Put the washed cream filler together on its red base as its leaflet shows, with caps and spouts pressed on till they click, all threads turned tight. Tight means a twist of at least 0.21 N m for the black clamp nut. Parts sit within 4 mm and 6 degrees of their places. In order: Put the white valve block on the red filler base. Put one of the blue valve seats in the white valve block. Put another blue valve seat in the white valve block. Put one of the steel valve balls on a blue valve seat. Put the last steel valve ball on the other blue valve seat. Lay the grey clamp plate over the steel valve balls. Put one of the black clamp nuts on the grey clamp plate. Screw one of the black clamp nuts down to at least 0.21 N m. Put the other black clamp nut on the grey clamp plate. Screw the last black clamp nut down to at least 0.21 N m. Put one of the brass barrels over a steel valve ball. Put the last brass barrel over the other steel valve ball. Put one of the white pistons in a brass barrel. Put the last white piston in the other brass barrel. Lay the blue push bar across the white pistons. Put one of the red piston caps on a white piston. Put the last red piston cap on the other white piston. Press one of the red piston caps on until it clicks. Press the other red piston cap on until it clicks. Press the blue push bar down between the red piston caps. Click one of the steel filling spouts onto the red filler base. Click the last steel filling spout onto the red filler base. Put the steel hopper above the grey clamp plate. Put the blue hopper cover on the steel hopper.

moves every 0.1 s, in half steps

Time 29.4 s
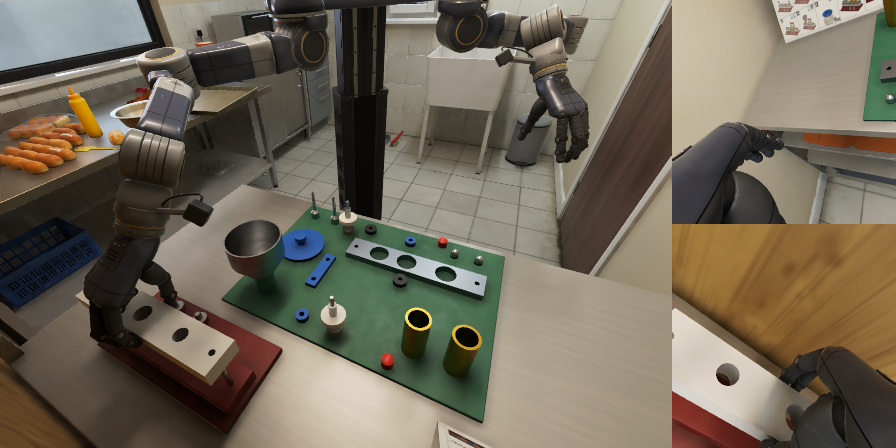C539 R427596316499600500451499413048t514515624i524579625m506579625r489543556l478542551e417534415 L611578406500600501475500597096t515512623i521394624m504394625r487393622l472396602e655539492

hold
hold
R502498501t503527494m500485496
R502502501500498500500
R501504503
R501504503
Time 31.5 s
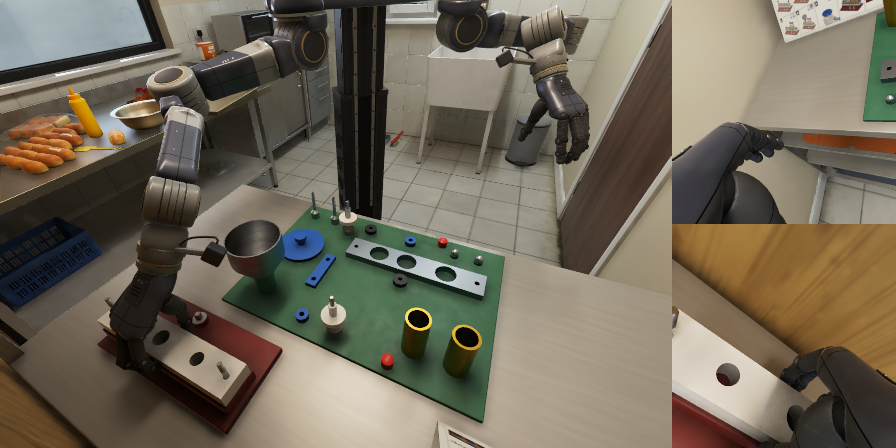C539 R426613315499600500452500412050t514513624i524577625m507578625r489543556l478542551e419543414 L611579406500600501475499597096t515512623i521394624m504394625r487393622l472396602e655539492

Rt500499500i500503500m500503500
Rt500498500i500504500m500504500
Rt500497500i500504500m500504500
Rt500491500i500509500m500509500r500499502l500498504
Rt500493500i500507500m500507500r500498506l500499503
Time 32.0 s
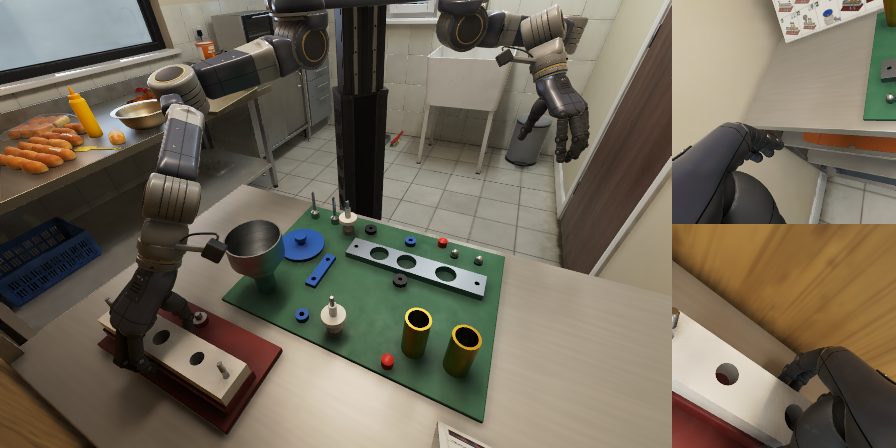C539 R427612316499600500452499412065t514507625i524587625m507587625r490542557l478541553e419542414 L611578407500600500475500597096t515512623i521394624m504394625r487393622l472396602e655539492

R501500503r500499504l501498506
Rt501499500l501500503
Rr500500502l500500503
Rl500500502
Rr500500502
Rr500500502
Rr500500502l501500501
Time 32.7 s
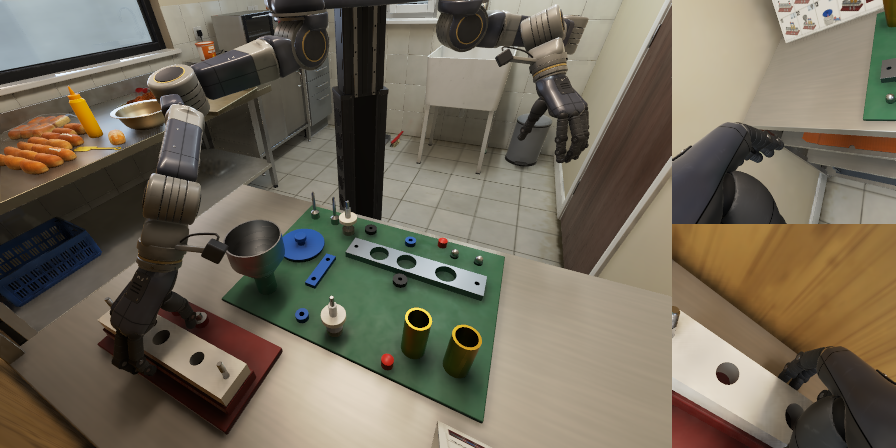C539 R427612316499600500452500412070t515504624i524589625m507589625r490541564l478540558e419542414 L611578407500600501475500597096t515512623i521394624m504394625r487393622l472396602e655539492

Rr500500502
hold
Rr500499501l500499501
R499498502
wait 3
R501492503
R501484503
R499472502
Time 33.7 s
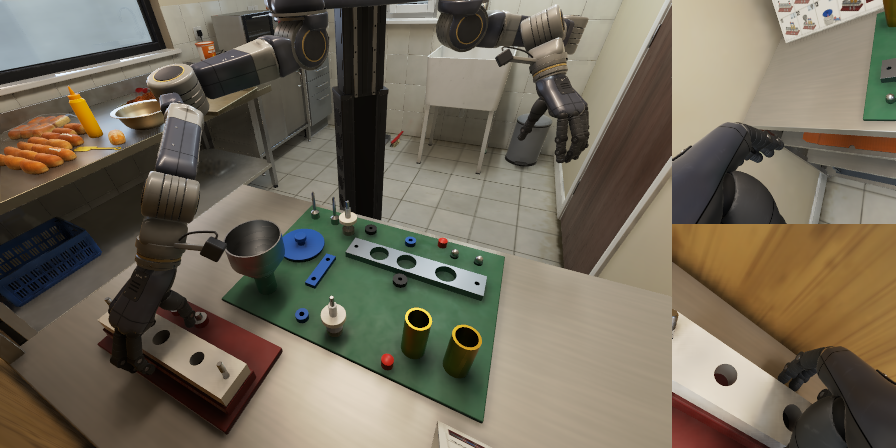C539 R427611316499600500452500412070t515504624i524589625m507589625r490540566l478539560e419542414 L611578407500600501475500597096t515512623i521394624m504394625r487393622l472396602e655539492

R502464501
R502468501
R501478503
hold
R499496502
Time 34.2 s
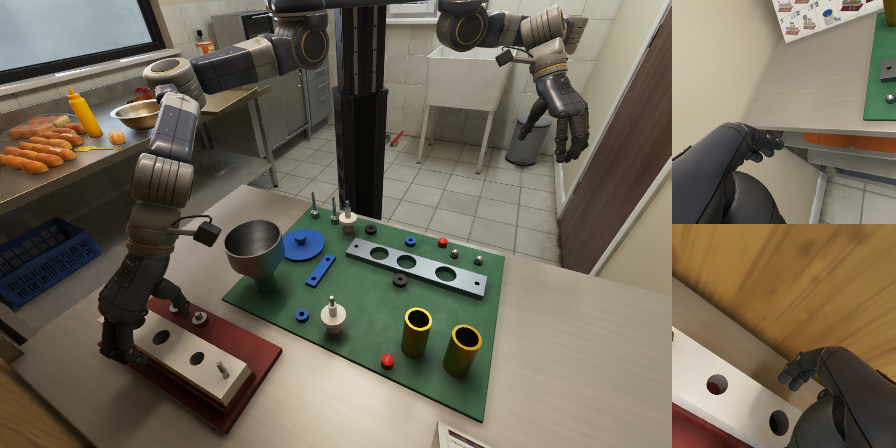C539 R427605316499600500452500412070t515504624i524589625m507589625r490540566l478539560e418539415 L611578407500600501475500597096t515512623i521394624m504394625r487393622l472396602e655539492

hold
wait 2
Rt500498500i499503500m499495499
Rt500493500i496509500m498478491
Rt500488500i493513500m499459470
Rt500486498i493513498m500463456
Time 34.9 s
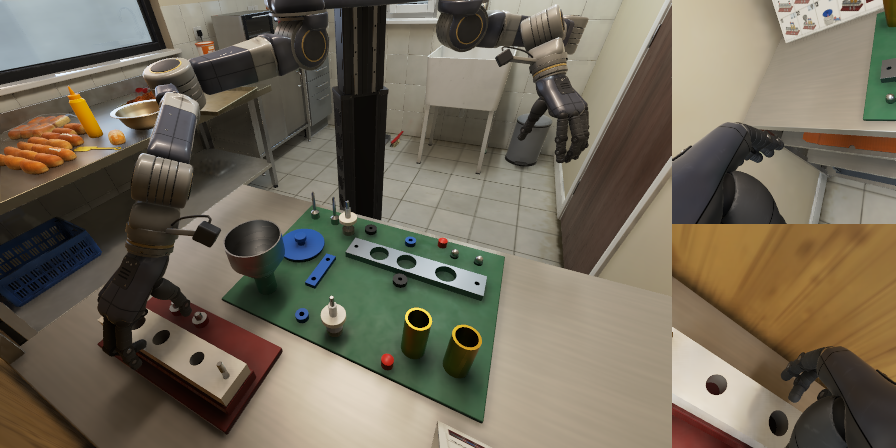C539 R427605316499600500452500412070t515500625i522596626m505573619r490540566l478539560e418539415 L611578407500600501475500597096t515512623i521394624m504394625r487393622l472396602e655539492

Ri495507498m502480462
Rt500495499m501495479
hold
hold
hold
hold
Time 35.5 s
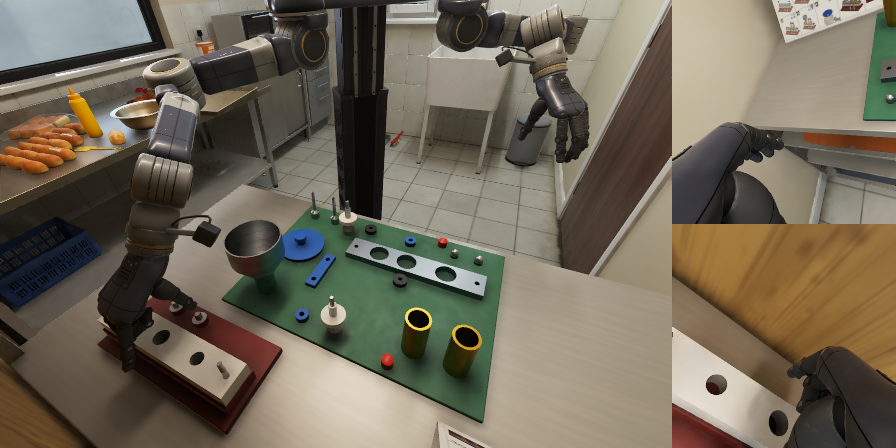C539 R427605316499600500452500412071t515488623i515604624m506544575r490540566l478539560e418539415 L611578407500600501475500597096t515512623i521394624m504394625r487393622l472396602e655539492

R508490502t500512502i500493501
R518482501500502500500t500517502i500488501
R543478496500506500500t500515501i500489500e512482477
R567480493500508500500t500510500i500494499e521484470
R585482494500510500500t500509499i500492499e531490460
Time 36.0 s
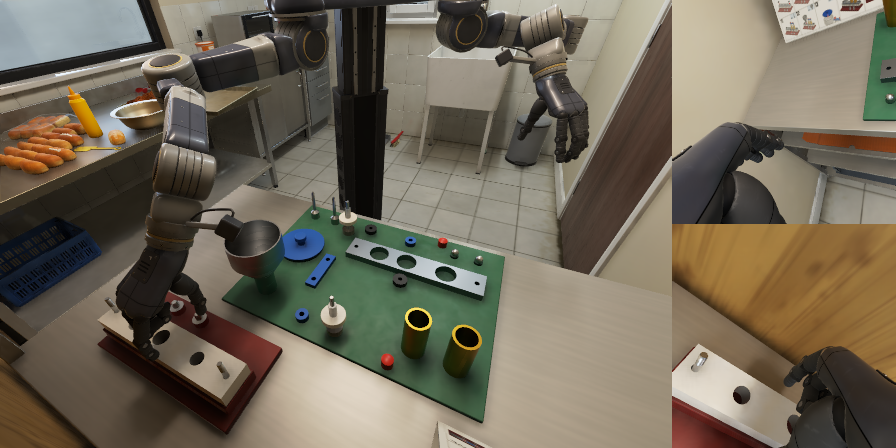C539 R435601315499600500449500414047t515505625i515590626m506544575r490540566l478539560e420536411 L611578407500600501475500597096t515512623i521394624m504394625r487393622l472396602e655539492

R596482495500512500500t500512500i500489500e534488457
R599484506500512500500t500511500i500488500e537490456
R596482520500512500500t500505500e531494467
R588480538498512499500t500506499i500493499m500500499l501500499e525492475
R583486553500512500500t500499500i500497500l501500500e519492481
